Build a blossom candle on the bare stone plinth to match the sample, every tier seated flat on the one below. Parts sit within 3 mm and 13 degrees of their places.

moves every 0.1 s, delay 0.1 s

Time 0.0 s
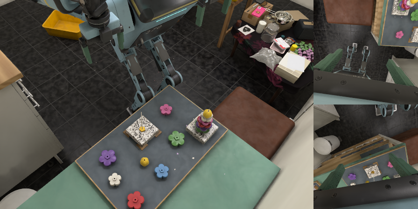C555 R462645399500600500581500559110e397607437 L552628426500600500420500441110e592609481

hold
B499498503
B496494510
B491488520
B486482529
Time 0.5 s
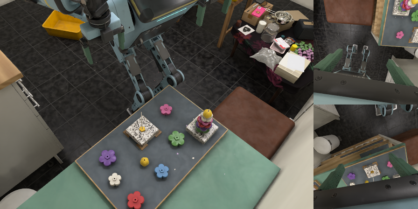C555 R463645398499600500580500561110e397607436 L553628427499600500421500439110e592609482

B483476538
B480471545
B478468552
B476465556
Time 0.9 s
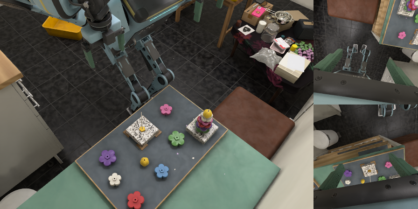C555 R464645395499600500572500570110e395607425 L550628434499600500429500430110e583609493

B475463558
B475463559
B475464558
B477466555
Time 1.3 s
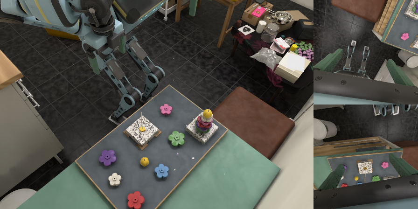C555 R466645390499600500560500580110e394607408 L545628443500600500440500420110e567609507

B479469550
B481473544
B484477536
B488483527
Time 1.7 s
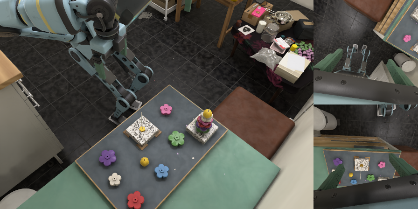C555 R470646386499600500546500589110e395607393 L539628451500600500454500411110e552609517

B492489519
B496495509
hold
hold
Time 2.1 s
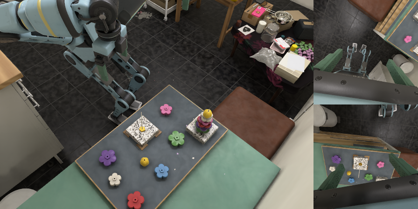C555 R471646385499600500542500591110e396607387 L537628453500600500459500409110e545609520

hold
hold
R505505496500499500500
R512512492499495501500
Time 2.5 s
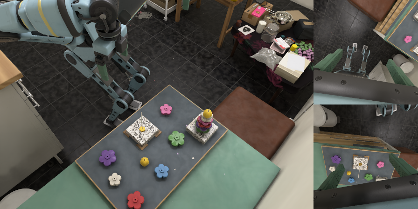C555 R471645385499600500542500591110e396607387 L537628453500600500458500409110e545609520

R520519487498486504500
R526524483497477506500
R528527481496471507500
R528527480495469507500
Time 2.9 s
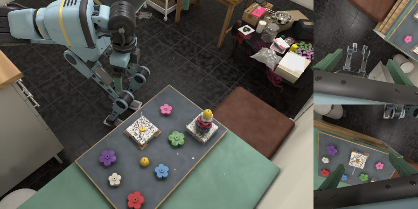C555 R480654379493600496518505598110e405606382 L537628453500600500458500409110e545609520

R527526481495468508500
R528525481495467508500
R528525480495468507500
R529526480495468507465
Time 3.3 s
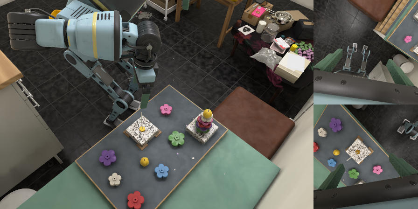C555 R492666370486598484469511594110e421606377 L537628453500600500458500409110e545609520

R529525480494468507500
R529525480494468508500
R529525480495467508500
R529525480495468507500
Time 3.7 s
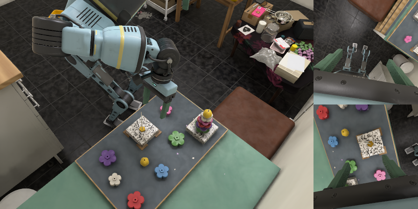C555 R505677362485594470428510569075e436607374 L537628453500600500458500409110e545609520

R530525481495467507500e525515492
R530525481495468507500e524518491
R530527481495471507500
R527527483496475506500e521518494
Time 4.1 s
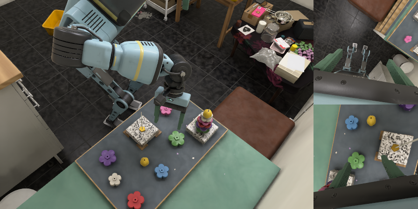C555 R517688354491591459404503528075e448613371 L537628453500600500458500409110e545609520

R519523488498485503500e513520492
R511517493499494500500e508515494
R505508497
hold
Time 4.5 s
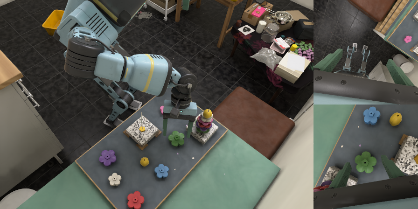C555 R524697349495589455400500509075e455620369 L537628453500600500458500409110e545609520

hold
hold
R500507499
R501514499
R501517499
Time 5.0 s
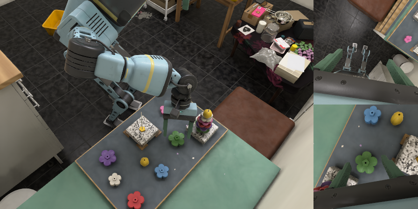C555 R525698349496589455400500509075e455621369 L537628453500600500458500409110e545609520

R500516499
R500510500
R500505500500500500479
hold
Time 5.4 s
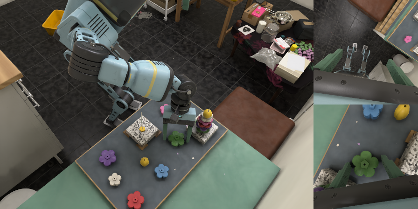C555 R525705349496589455400500509075e457623368 L537628453500600500458500409110e545609520

R500499500
hold
hold
R500500500500500500493
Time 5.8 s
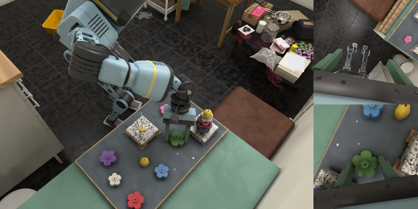C555 R525705349496589455400500509060e457623368 L537628453500600500458500409110e545609520

hold
hold
R500500500500500500504
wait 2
R500493501
R498484501500501500500
R493471503500504500500
R486462506500507500500
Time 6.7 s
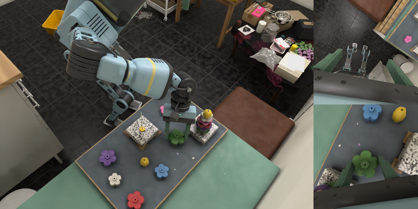C555 R524700349495589455401500511060e456622368 L537628453500600500458500409110e545609520

R480456509500510500500
R475455510500513501500
R473456511500514501500
R472458512500514501500
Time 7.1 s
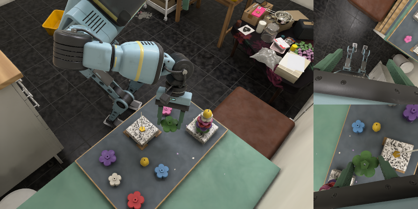C555 R515681353489589456403501526060e448615371 L537628453500600500458500409110e545609520

R472462512500513500500
R473469511501510500500
R477480509501506501500
R484490507500503501500
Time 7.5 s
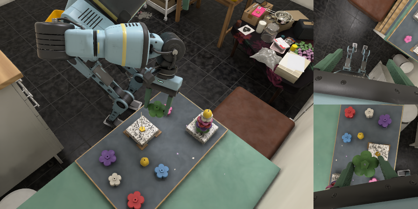C555 R504666358482589459409501541060e438609373 L537628453500600500458500409110e545609520

R492497504
R497499501
hold
hold
R497500499
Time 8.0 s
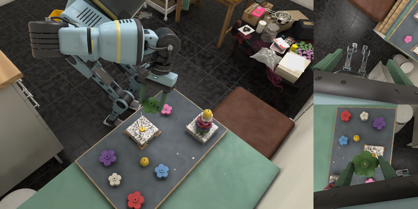C555 R500665359481589459410500543060e434609373 L537628453500600500458500409110e545609520

R493500498
R486501495
R482502493
R483504494
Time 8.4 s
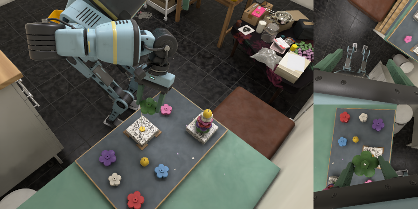C555 R497665358481589459410500543060e431610372 L537628453500600500458500409110e545609520

R488506497
R495508499
R499510499
R500512500
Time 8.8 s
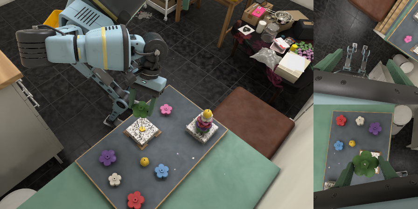C555 R492667356481589459410500543060e426613371 L537628453500600500458500409110e545609520

R499514500e501508495
R500520500
R500529500
R500540500
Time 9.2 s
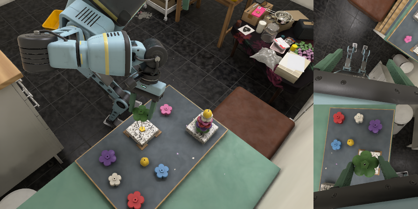C555 R492674356481589459410500543060e426616369 L537628453500600500458500409110e545609520

R500546500
R500542500
R500533500
R500521500
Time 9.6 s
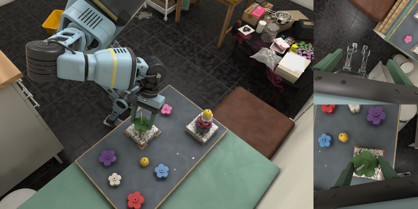C555 R492692356480589459410500543060e430621366 L537628453500600500458500409110e545609520

R500511500
R500505500
R500504500
hold
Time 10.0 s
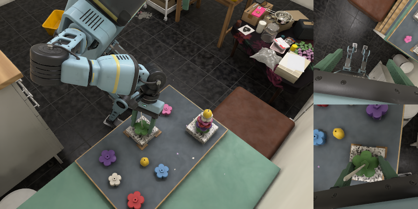C555 R492698356481589459410500543060e431623365 L537628453500600500458500409110e545609520

hold
R500501500500500500515
R500500500
hold
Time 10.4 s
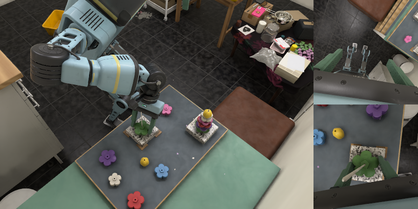C555 R492698356481589459410500543062e431623365 L537628453500600500458500409110e545609520

R500497500
R500491500
R500482500500501500500
R499467499500507500500
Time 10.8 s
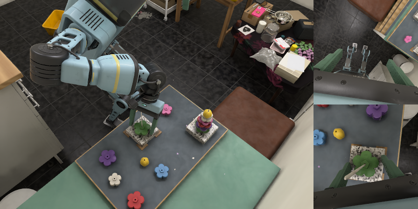C555 R492697356481589459410500543075e431623365 L537628453500600500458500409110e545609520

R495455497500513500500
R484458487500522500500
R472472476501530500500
R464493467501533500500e485501501
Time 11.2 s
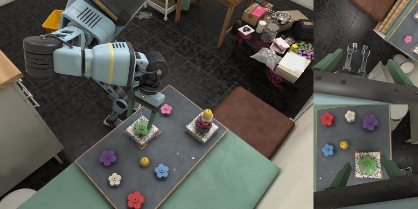C555 R489681354474589463419501559075e428618368 L537628453500600500458500409110e545609520

R461508464500533501497e486503500
R462516465499533501497e488509497
R464522467499533501500e493510496
R469529472500531501500e499507497
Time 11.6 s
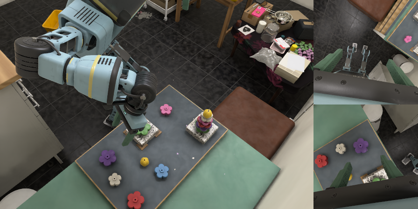C555 R473681339459589481457500590072e421621367 L537628453500600500458500409110e545609520

R476534478500526500500e502511494
R486531487499516500500
R494523494499507500500
R499511499
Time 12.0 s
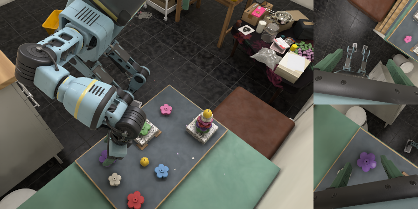C555 R463694330455589497493500600072e421625365 L537627453500600500458500409110e545609520

R500503500
hold
hold
R500507500
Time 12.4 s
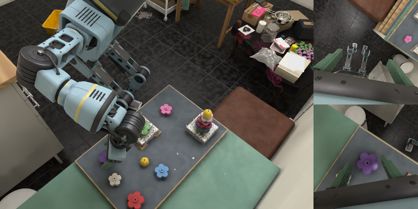C555 R462697330455589498495500600072e421626364 L537628453500600500458500409110e545609520

R500514500
R500517500
R500515500
R500510500
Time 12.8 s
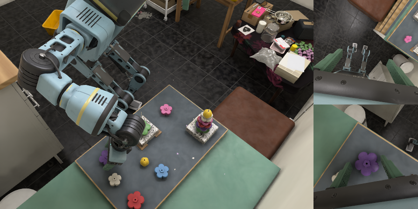C555 R462703330455589498495500600072e422628363 L537628453500600500458500409110e545609520

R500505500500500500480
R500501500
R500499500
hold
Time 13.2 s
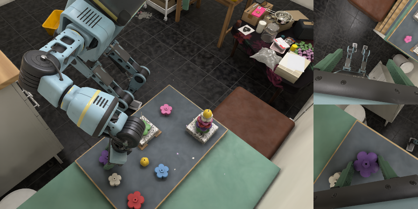C555 R462705330455589497495500600058e422629363 L537628453500600500458500409110e545609520

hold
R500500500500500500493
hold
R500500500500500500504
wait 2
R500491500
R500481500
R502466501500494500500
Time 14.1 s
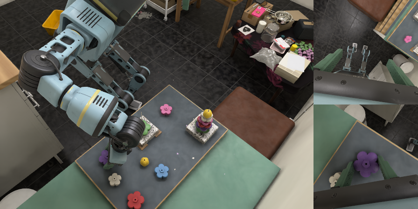C555 R462703330455589498494500600058e422629363 L537628453500600500458500409110e545609520

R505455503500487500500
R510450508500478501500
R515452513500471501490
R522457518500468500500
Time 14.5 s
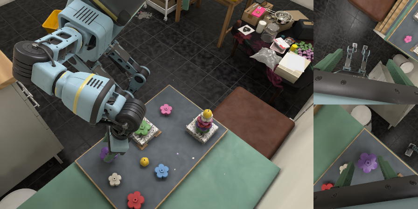C555 R464688330456589491481500598059e419622367 L537628453500600500458500409110e545609520

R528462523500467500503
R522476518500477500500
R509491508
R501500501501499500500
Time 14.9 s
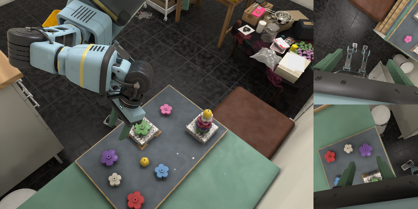C555 R474670339465589471437500578052e418614371 L537628453500600500458500409110e545609520

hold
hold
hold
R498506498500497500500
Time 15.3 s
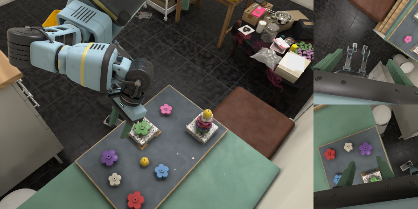C555 R475670340465589471436500577052e419614371 L537628453500600500458500409110e545609520

R495513495500493500500
R492517493500488500500
R492518492500484500500
R493519492500482500500
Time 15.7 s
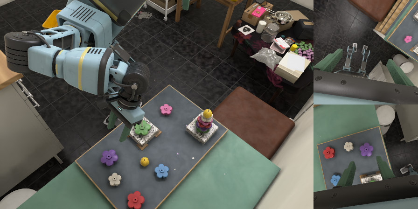C555 R473674338467589469431500573052e415618370 L537628453500600500458500409110e545609520

R494519493500482500500
R494519493499482500500
R493519493499482500521
R493519493500482500500
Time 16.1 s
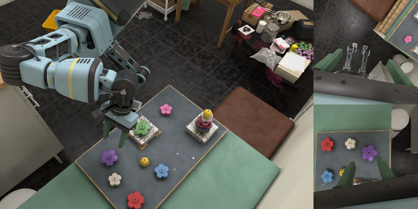C555 R470683335478589461413500549052e406628368 L537628453500600500458500409110e545609520

R493519493500481500500
R494519493500481500500
R493519494499483501500
R493517494499488501500
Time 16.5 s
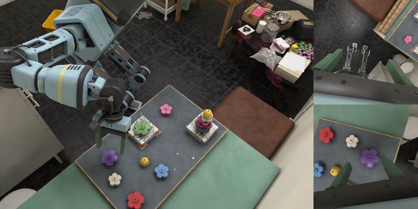C555 R467691332490589456403500523073e398632370 L537628453500600500458500409110e545609520

R494515495500493500500
R496509497
R498503499
hold
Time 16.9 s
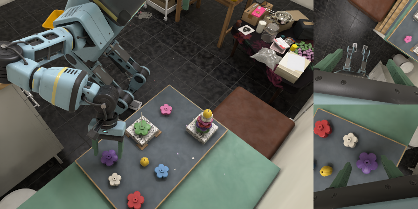C555 R465697330495589455401500510073e395630373 L537628453500600500458500409110e545609520

hold
R501507500
R501514500
R501517500
